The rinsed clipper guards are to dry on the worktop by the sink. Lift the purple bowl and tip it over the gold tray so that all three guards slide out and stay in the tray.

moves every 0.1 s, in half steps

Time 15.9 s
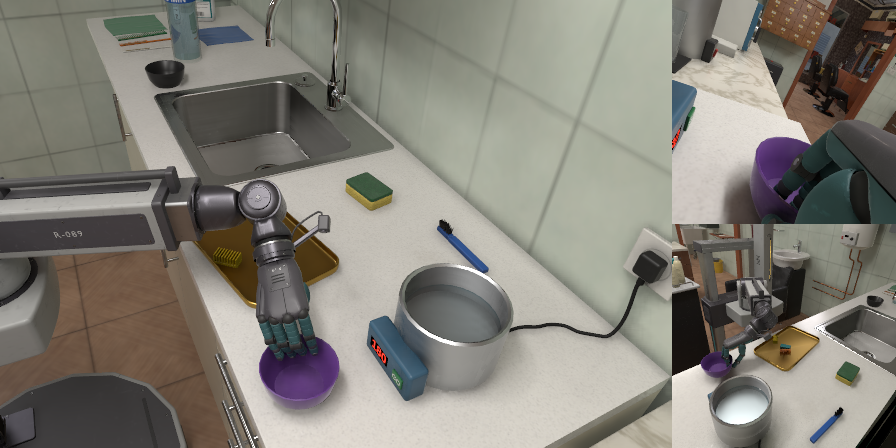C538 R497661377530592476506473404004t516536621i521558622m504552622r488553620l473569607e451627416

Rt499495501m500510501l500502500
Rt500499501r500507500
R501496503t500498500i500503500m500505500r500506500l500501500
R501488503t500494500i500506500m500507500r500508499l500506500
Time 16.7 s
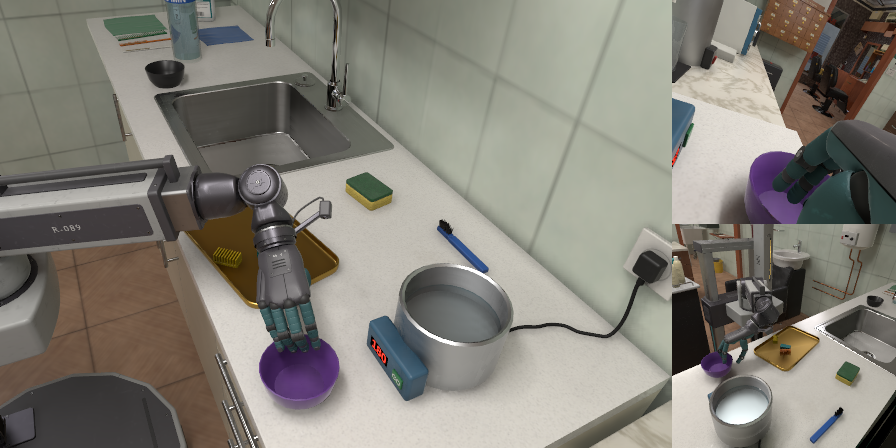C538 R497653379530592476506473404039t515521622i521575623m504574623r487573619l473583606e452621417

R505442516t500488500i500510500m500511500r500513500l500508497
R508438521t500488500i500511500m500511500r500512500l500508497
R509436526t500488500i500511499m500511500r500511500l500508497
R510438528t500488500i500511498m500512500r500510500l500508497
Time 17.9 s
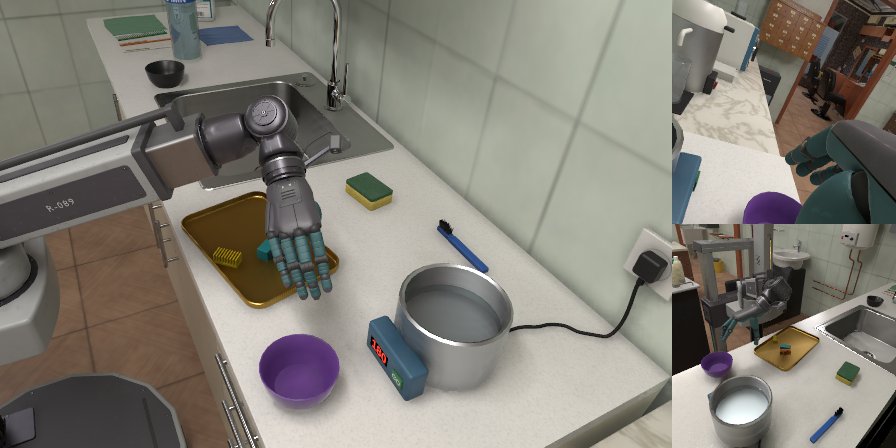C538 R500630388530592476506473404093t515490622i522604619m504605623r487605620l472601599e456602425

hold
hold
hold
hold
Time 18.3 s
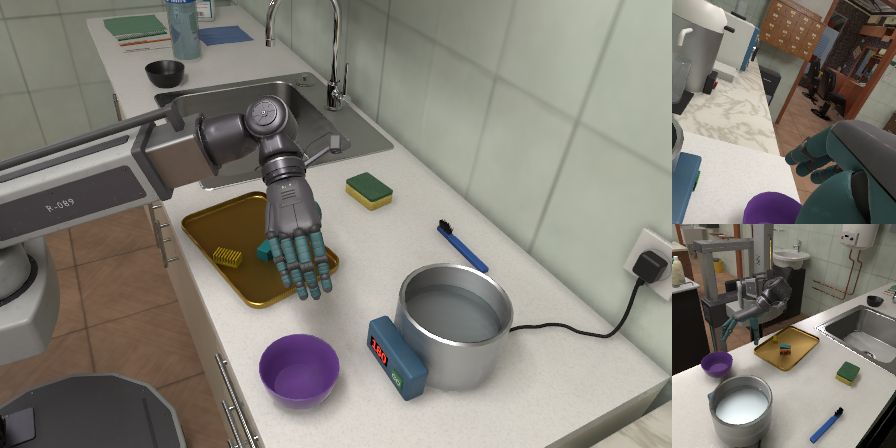C538 R500631388530592476506473404093t515490622i522604619m504605623r487606619l472601599e456602425

done
